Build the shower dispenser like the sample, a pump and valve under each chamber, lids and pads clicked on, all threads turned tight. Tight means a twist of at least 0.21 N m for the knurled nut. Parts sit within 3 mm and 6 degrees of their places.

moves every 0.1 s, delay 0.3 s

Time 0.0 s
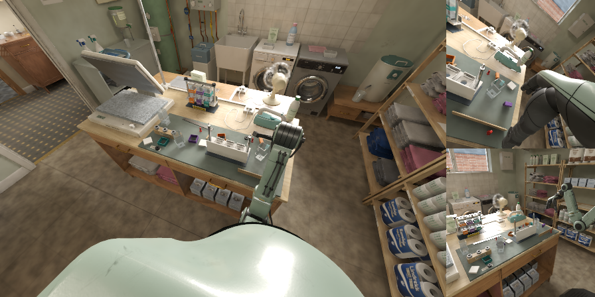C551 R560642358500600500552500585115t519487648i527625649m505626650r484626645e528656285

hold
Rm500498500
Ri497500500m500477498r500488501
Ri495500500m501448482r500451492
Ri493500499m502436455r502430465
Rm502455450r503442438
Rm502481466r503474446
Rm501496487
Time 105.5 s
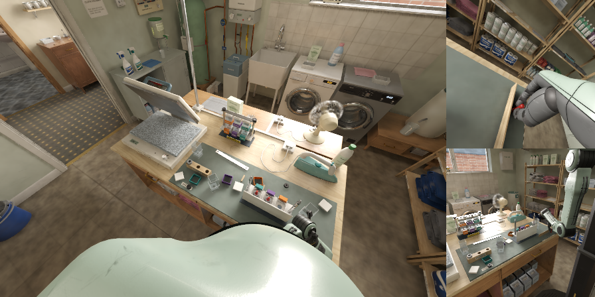C551 R607726271500600499577499436000t520544648i523568650m508553584r487548575e508668241

hold
R500499500m500500497r500501497
hold
Rm500501498r500501498
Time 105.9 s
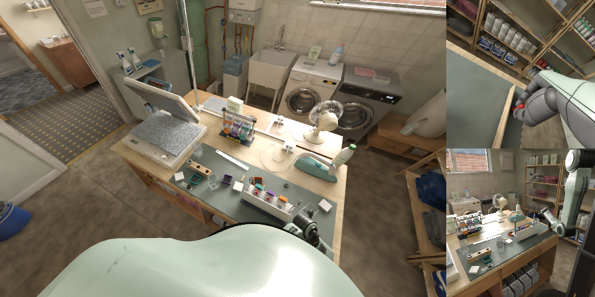C551 R607724271500600499577499436000t520544648i523567650m508553579r487549571e508668241

R499499501
R496491503500498500500m500501499r500502499
R492482506501496500500
R488473509501494501500
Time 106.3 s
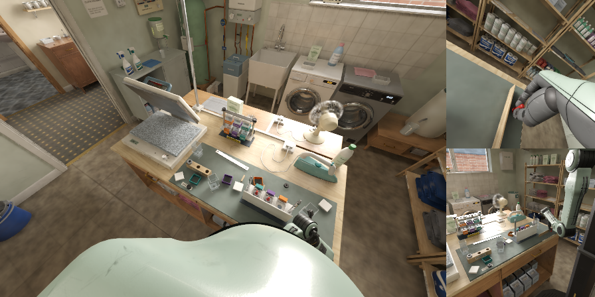C551 R607723271500600499577499436000t520544648i523567650m508553577r487550569e508668241

R483468513500491501500
R474470521500486501500
R465475529501481502500
R459478533501478502500
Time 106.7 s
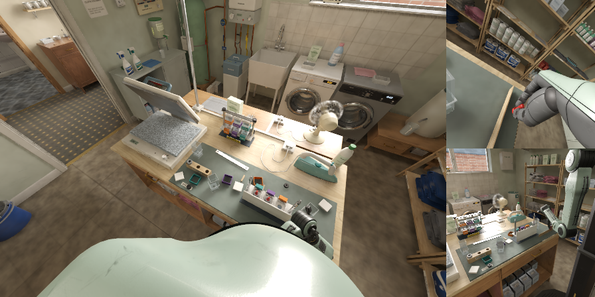C551 R603714274500600500581500442000t520544648i523567650m508554576r487552568e506668239

R457479534501477502500t503514495
R457478535501477502500
R457478535501477503500
R457479535500477503500
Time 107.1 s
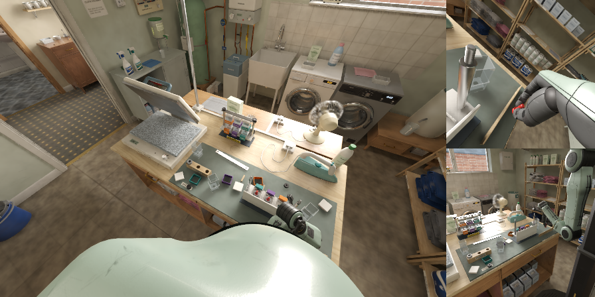C551 R584702288499600500596501471000t520544648i523567650m508554576r487552568e499668231

R457479536500477503500
R457479536501477503500
R457479536501477503500
R456478536500477503500
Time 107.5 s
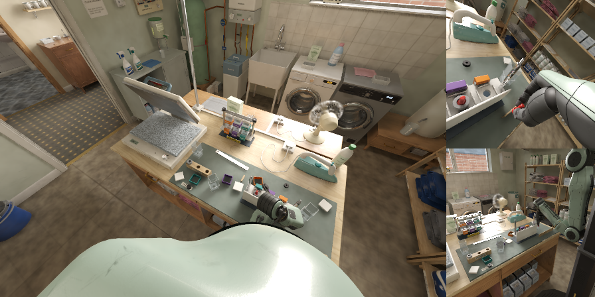C551 R565692303497600499600504505000t520544648i523567650m508554576r487552568e501667228

R456478536499477503500
R457478536499476503500
R457478536500477503500
R456479536500477503500
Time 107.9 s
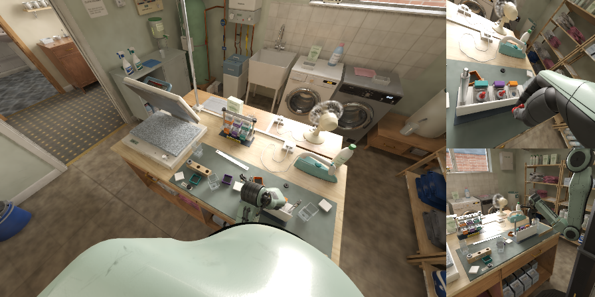C551 R546683319495600496592506539000t520544648i523567650m508554576r487552568e506668233

R456482536499476503500
R455495537498476503500t504514496
R455509538499477502500
R455516537499477502500
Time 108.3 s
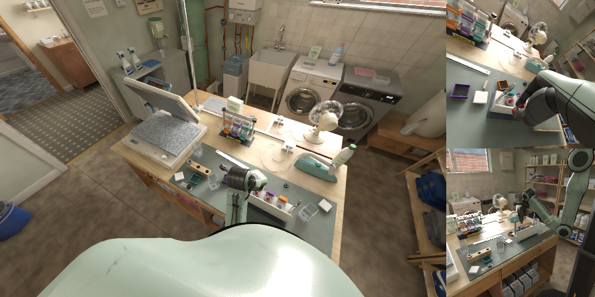C551 R527674334494600493573509568000t520544648i523567650m508554576r487552568e508668247

R455517536499476502500
R455518537499476502500
R455518537499476502500
R454518537499476502500
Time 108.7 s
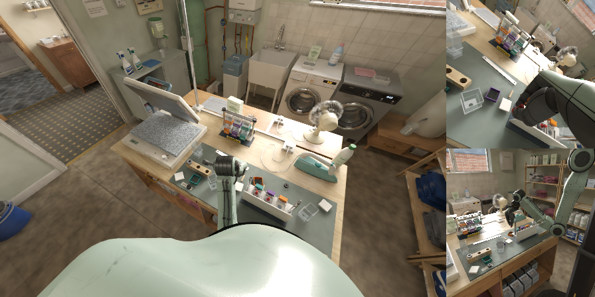C551 R507679349496599488544513589000t521544648i523567650m508554576r487552568e506667257

R454518537500477502500
R455518537500477501500
R454518537499476501500
R454517537499476501500
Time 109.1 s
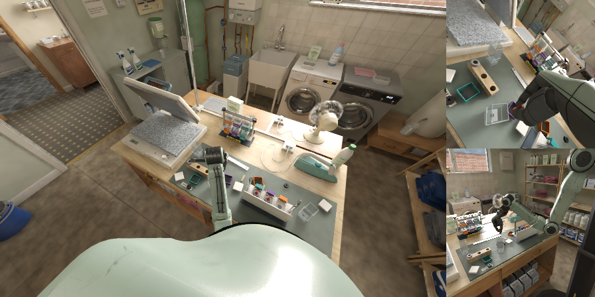C551 R488687365500599484510516598000t522544648i523567650m508554576r487552568e503664268

R455517536500477501500
R457517534500478501500
R459516532500479501500
R463514530500481501500
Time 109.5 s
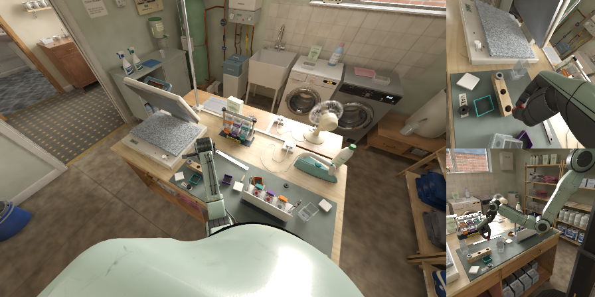C551 R468695380506598482475519595000t522544648i523567650m508554576r487552568e497658283

R467514527500484500500
R471515523500486500500
R477518518501488501500
R484520514501491501500
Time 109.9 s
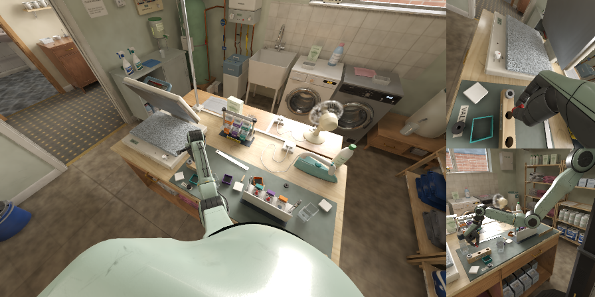C551 R452702393512598482449521584000t522544648i523567650m508554576r487552568e490648299

R490517509501494501500
R494511505501497500500
R498506501
hold
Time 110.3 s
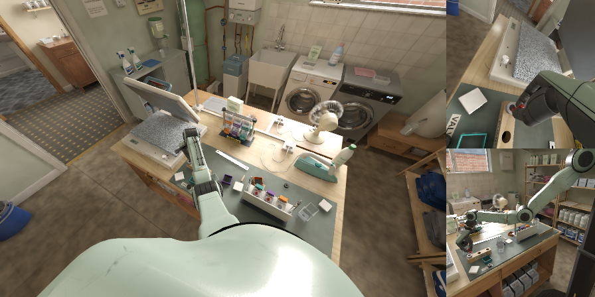C551 R444709399514598484438521575000t522544648i523567650m508554576r487552568e486640307

hold
R500500500
hold
hold
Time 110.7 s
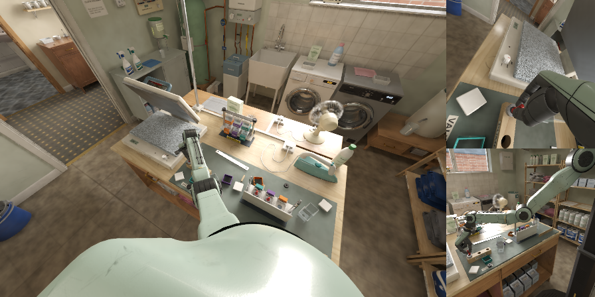C551 R443711399514598484437521575000t522544648i523567650m508554576r487552568e485640308

hold
Rt501514495
R500500500
R500503499500500501500
R499505499
R499505500
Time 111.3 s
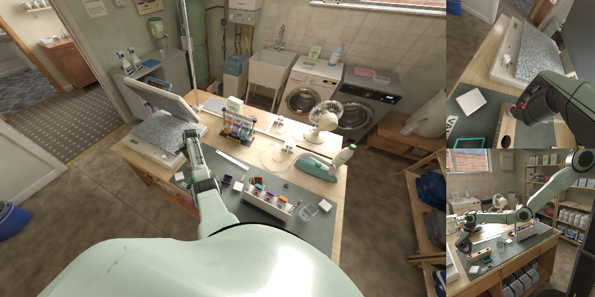C551 R443711400514598485437521575000t521544648i523567650m508554576r487552568e485640308

R499503501
R499501502
R498500502
R498500503
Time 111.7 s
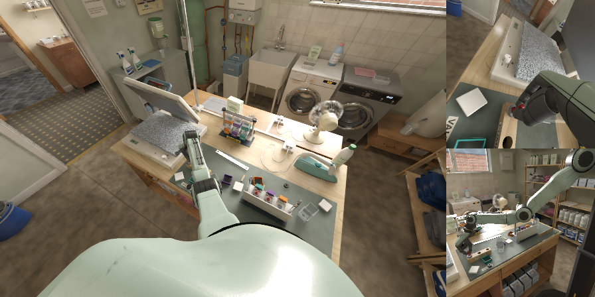C551 R443713399513598484437521575000t521544648i523567650m508554576r487552568e485639308

R499500502502500501500
R501500499505500505500
R503500496509500508500
R504500495511500509500
